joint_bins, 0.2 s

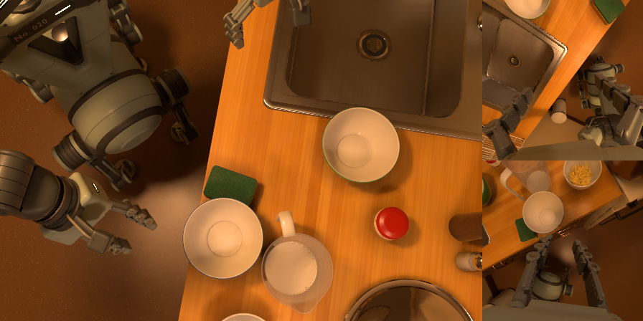R joints 145 24 -118 79 -50 75 -137, 605 -60 1101, 37 20 -91, 10 -98 -18, 44. L joints -17 141 45 76 136 -113 24, 460 312 1159, 0 0 -100, 0 -100 0, 116. Torso joints 234. Camera 742 66 1839, -18 11 -98, 58 81 -1

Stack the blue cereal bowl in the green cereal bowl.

118 137 126 143 106 89 131 97 128 128 128 128 128 128 128 255 128
